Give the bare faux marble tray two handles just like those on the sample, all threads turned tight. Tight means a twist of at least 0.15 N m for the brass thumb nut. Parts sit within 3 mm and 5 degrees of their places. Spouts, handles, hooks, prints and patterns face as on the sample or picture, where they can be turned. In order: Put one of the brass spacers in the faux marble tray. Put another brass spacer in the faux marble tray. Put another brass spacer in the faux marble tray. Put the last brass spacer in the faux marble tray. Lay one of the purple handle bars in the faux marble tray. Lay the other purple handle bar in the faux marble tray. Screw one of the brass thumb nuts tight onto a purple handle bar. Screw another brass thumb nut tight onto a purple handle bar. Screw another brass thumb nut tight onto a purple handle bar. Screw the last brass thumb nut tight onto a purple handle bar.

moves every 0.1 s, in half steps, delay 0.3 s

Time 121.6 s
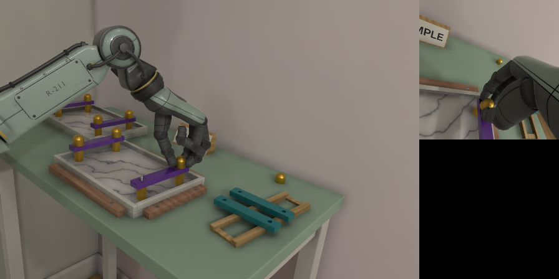C520 R490575423504600502594496533012t515540648i531570649m506573649r487552567e395555366

R502500496498540499500t512537483i496483493m501481491
R502500496498538499500
R502498496500524500500
R502500496499510502500
Rt514537483
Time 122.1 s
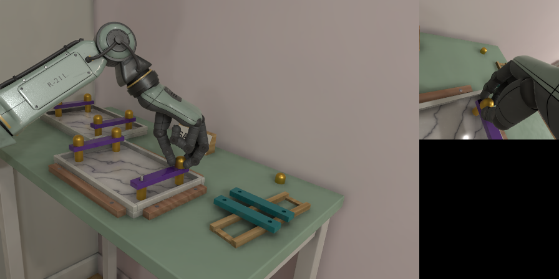C520 R490575423505600500600495498012t516541647i532570649m506573649r487552567e395554370

hold
R502500496500504500500
R502500496500518500500
R500500496500534500500t515537483i496482492
R500500496497540501500
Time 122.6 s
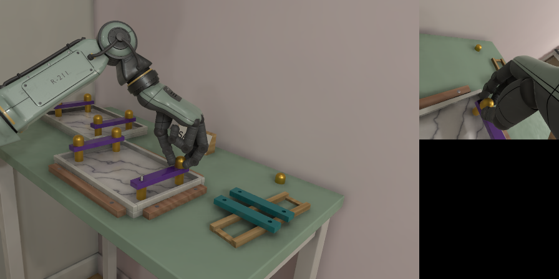C520 R490575424504600500600496491012t516540647i532570649m506573650r487552567e396554372

R500500496497538501500
R500500496500526500500
hold
Rt517537483i494481492m500481490
hold
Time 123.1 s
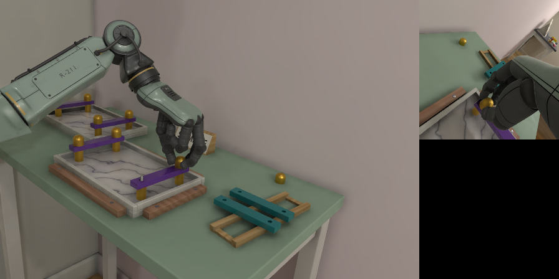C520 R490575424504600499593495465011t515541647i533570649m506573649r487552567e399552377

R500500500500500500500
hold
hold
Rt518537482
R500500500500500500500
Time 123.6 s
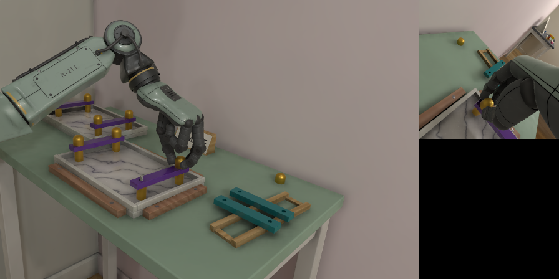C520 R490575424505600499593495464012t515541647i531571649m506573649r487552567e399552377

hold
hold
Rt519537482i496479491
Rt518536484i496480491
R501498498499504502500t510518494i498490496m501491496
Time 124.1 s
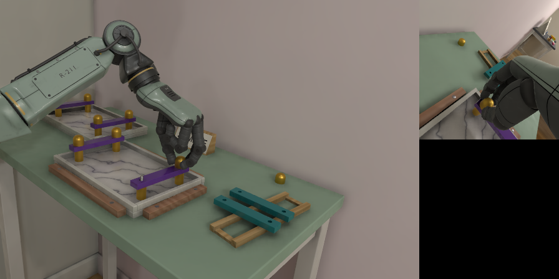C520 R490575424505600499593495465012t515541647i531571649m506573649r487552567e399552377

R500498496499506502500t499500500i499500500m500500501
R500498496t500499500i499501500m500501500
R500498496497504501500i499501500
Rt501500500i499502500m500500499
R497500497500502500500t501500500m500501500
R499500497t501495500i500505500m500505500r500499501
Rt504490500i500509500m501509500r500498506
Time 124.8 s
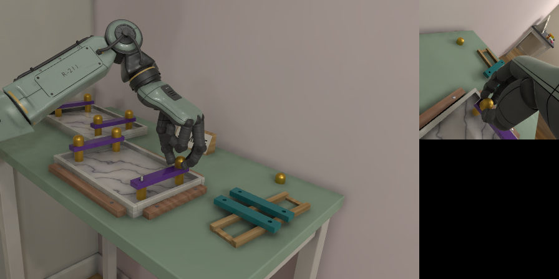C520 R490574423504600498593496463017t514538648i532573650m506575650r487552567e400551378

Rt504487500i499514499m501512500r500497509
Rt503490501i499510500m502510501r500498509
Rt502495500m501505500r500499506
Rt501499501i500501501m501501500r500500504
hold
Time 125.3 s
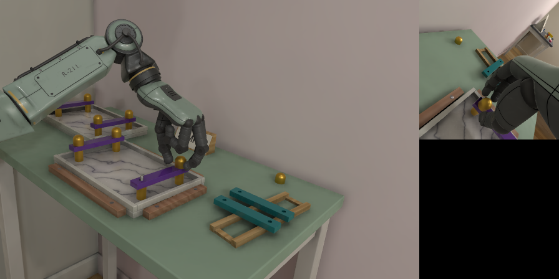C520 R490574423504600498592496462034t517529648i531583650m506583649r487550572e399551377

R500498500
Ri500499500r500500501
R500496500
R500486500
R500470500
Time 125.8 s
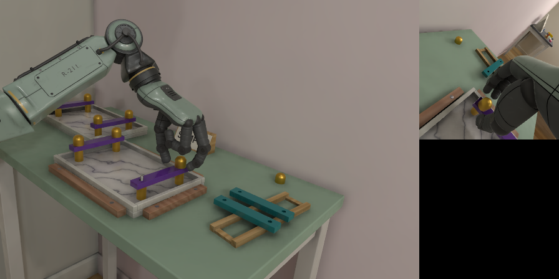C520 R490574423504600498592496462044t519525649i530588650m508587650r487549579e400551378

R513450506500498500500
R531434510500494500500
R554450516500484500500
R575484523502472501500
R591512528502468501500
